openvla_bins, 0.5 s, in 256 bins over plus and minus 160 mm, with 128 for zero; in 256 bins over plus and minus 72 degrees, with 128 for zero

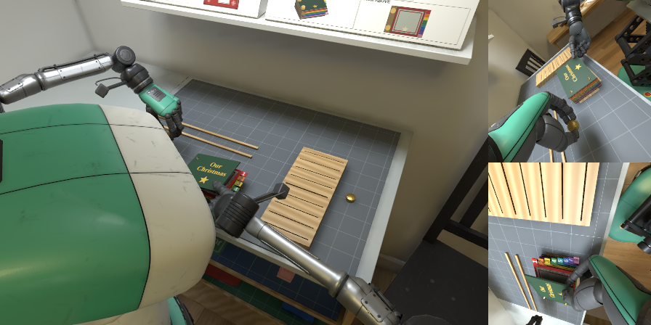R -65 62 771, -42 -53 74, 14 77 63, 0, tips 15 37 124, 16 56 126, 6 45 63, -10 43 56, -22 42 51. L -214 -82 905, 6 70 71, -88 -31 37, 16, tips 15 -31 125, 23 -63 125, 6 -62 125, -10 -40 66, -21 -39 60. Base. Camera 667, -6 -70 -71

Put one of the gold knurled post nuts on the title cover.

147 145 101 128 128 128 17 128 126 128 128 130 128 128 127 134 128 126 135 128 126 134 165 130 105 126 113 118 5 128 129 128 128 128 128 128 127 128 129 128 124 129 128 125 128 128 128
